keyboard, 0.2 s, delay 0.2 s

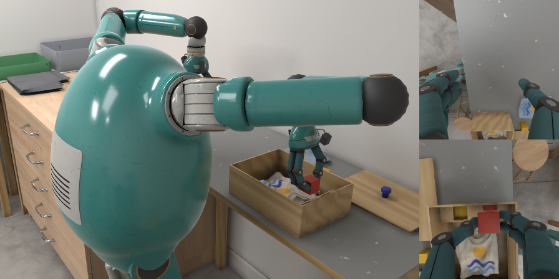R 256 547 1008, 17 97 -20, -80 2 -60, 31, tips 0 -24 146, 12 24 146, -12 23 146. L -41 480 1466, 0 100 0, 85 0 53, 105, tips 0 62 146, 12 -60 147, -12 -61 147. Base. Camera 677, 0 40 92, 100 -1 0

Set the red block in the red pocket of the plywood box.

R> x15
